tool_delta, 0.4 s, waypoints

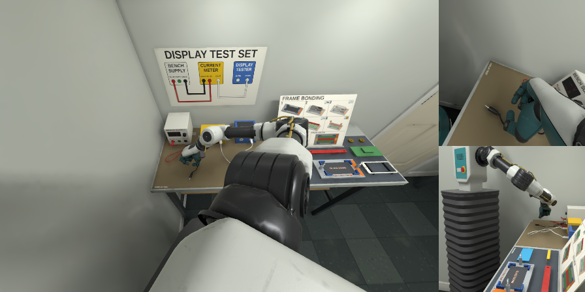R -146 641 396, -4 98 -20, -98 -1 18, 6, tips 18 32 107, 18 62 107, 6 43 74, -10 40 66, -21 39 59. Base. Head -62 51. Camera 700, 0 77 63, 100 0 0

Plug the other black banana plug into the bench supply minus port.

R510497562499506509500t500500499i500500500m500500500r500500499l500500500 B500500500
